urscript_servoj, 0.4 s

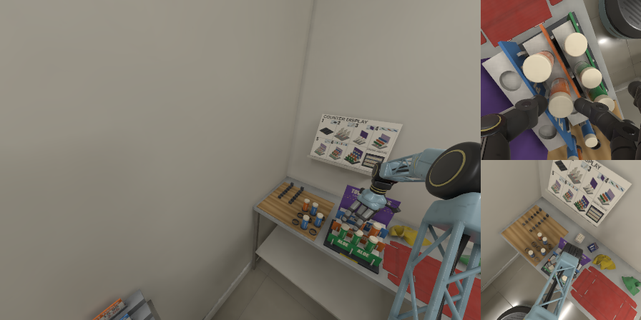R joints 35 37 14 87 -9 59 -138, 720 -320 202, -2 1 -100, -48 87 2, 36, tips 0 -31 176, 30 98 174, 0 29 178, -30 99 174. Torso joints 493. Base. Camera 31 217 854, 88 14 -46, 16 -99 0
servoj([0.6185, 0.6395, 0.2451, 1.5133, -0.1632, 1.0322, -2.4103])
rq_move(195)
set_thumb([0.000, -0.031, 0.176])
set_index([0.030, 0.098, 0.174])
set_middle([0.000, 0.029, 0.178])
set_ring([-0.030, 0.099, 0.174])
set_torso([0.493])
set_base([0.000, 0.000, 0.0000])

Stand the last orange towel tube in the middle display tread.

servoj([0.6001, 0.5977, 0.2522, 1.4713, -0.1585, 1.1109, -2.3854])
rq_move(184)
set_thumb([0.000, -0.034, 0.176])
set_index([0.030, 0.121, 0.160])
set_middle([0.000, 0.032, 0.178])
set_ring([-0.030, 0.122, 0.160])
set_base([0.000, 0.000, 0.0003])
